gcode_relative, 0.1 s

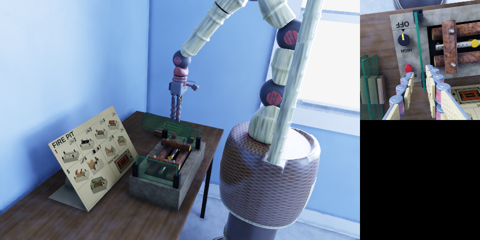R 462 1 247, 0 1 -100, -7 100 1, 23. Base. Camera -61 1086 793, 38 -82 -43, -89 -45 8

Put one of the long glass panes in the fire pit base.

G91 G1 X7.0 Y-23.4 Z-1.4 A0.1 B0.2 C-0.1 S26.1
